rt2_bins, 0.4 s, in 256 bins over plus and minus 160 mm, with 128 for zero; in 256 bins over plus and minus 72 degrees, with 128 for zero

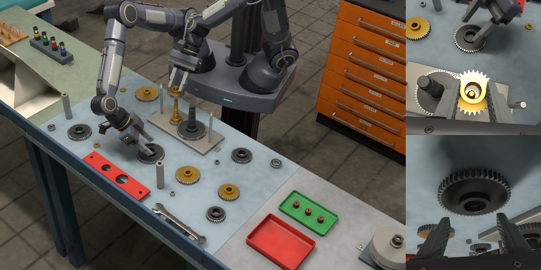R 530 -82 51, -27 56 -78, -90 -43 0, 60. L 340 -78 182, 62 -5 -78, -8 -100 0, 33. Base. Camera 1572 600 1246, -67 -31 -68, -44 90 3

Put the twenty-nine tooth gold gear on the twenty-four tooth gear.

0 126 126 112 127 128 132 117 128 127 92 129 129 128 255 128 128 128
